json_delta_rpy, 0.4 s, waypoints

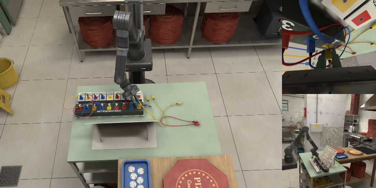R 538 8 91, 51 50 -70, -70 72 0, 14. Base. Camera 1490 17 1536, -58 1 -81, 3 100 -1

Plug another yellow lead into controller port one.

{"arm": {"position": {"x": 4.3, "y": 0.1, "z": -2.7}, "rotation": {"roll": -0.4, "pitch": 0.1, "yaw": -0.2}, "grip": 0.00}, "base": {"forward": 0.0, "left": -0.2, "turn_left": 0.0}}
